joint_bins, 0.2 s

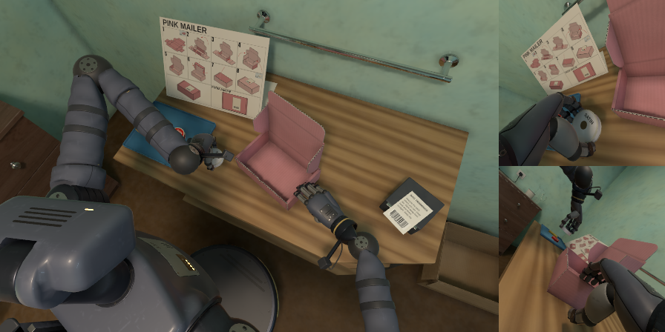R joints 32 60 -54 106 132 -35 -84, 460 -126 65, 20 55 -81, 15 80 58, 61, tips 15 9 125, 21 84 125, 4 85 125, -13 85 122, -27 87 109. L joints 105 40 -115 140 61 -99 139, 394 182 134, 0 0 -100, -79 -62 0, 57, tips 15 -10 124, 21 -83 125, 4 -82 125, -13 -76 122, -27 -78 109. Torso joints 627. Base. Camera 203 -248 945, 26 35 -90, 62 -78 -12

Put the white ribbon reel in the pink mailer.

128 128 128 128 128 128 128 120 128 128 128 128 128 128 128 128 128 128 128 128 128 128 128 131 127 126 124 112 152 88 112 128 128 128 128 128 128 128 128 128 128 128 128 128 128 128 128 128 128 128
